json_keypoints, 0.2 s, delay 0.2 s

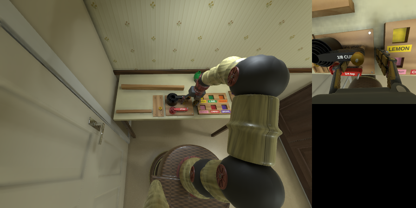R 503 -2 31, -2 13 -99, 5 -99 -13, 83. Camera 41 197 865, 46 4 -89, 10 -100 0
{"arm": {"points": [505.8, -17.8, 149.6, 500.8, 49.1, 37.4, 505.9, -53.4, 23.8]}}

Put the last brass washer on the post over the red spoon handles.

{"arm": {"points": [504.9, -18.0, 142.4, 500.2, 48.8, 30.2, 505.3, -53.7, 16.6]}}
